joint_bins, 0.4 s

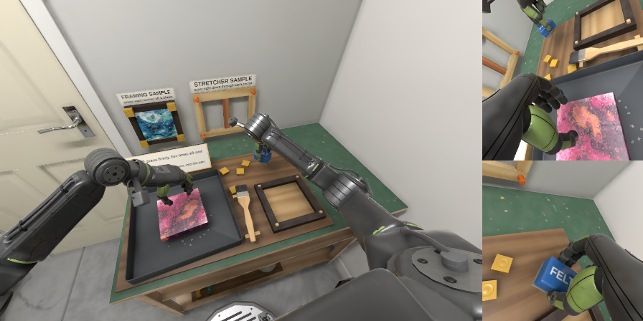R joints 48 32 -40 89 15 -104 76, 571 -303 929, -1 1 -100, 60 -80 -1, 39, tips 16 19 124, 24 72 125, 7 72 125, -10 43 56, -22 42 51. L joints 55 31 -55 104 69 -73 -8, 464 37 958, 0 1 -100, -38 92 1, 44, tips 15 -18 124, 21 -76 125, 4 -76 125, -12 -77 122, -27 -79 109. Torso joints 457. Base. Camera 100 -29 1429, 66 -25 -71, -35 -94 0

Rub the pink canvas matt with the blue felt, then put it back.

143 127 142 65 118 143 136 62 128 128 128 128 128 128 128 128 128 128 128 128 128 128 128 134 86 110 106 137 125 94 118 128 128 128 128 128 128 128 128 128 128 128 128 128 128 128 128 128 128 128
